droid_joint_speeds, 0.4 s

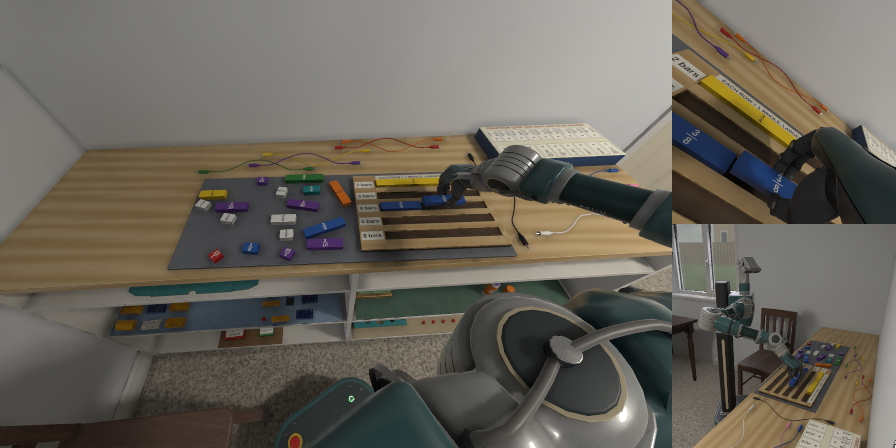R joints 81 115 -99 115 -125 40 -132, 352 -544 54, 5 -2 -100, 87 -49 6, 21, tips 15 29 124, 24 65 126, 6 65 125, -10 43 56, -22 42 51. Torso joints 606. Base. Head -32 52. Camera 114 -45 540, 52 -32 -79, -53 -85 0

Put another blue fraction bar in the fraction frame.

[-0.01, -0.05, -0.10, -0.04, -0.12, -0.08, 0.09, 0.94, 0.000, 0.000, 0.000, 0.000, 0.000, 0.000, 0.000, 0.000, 0.000, 0.000, 0.000, 0.000, 0.000, 0.000, 0.000, 0.000, 0.000, 0.000, 0.000, 0.00, 0.00]
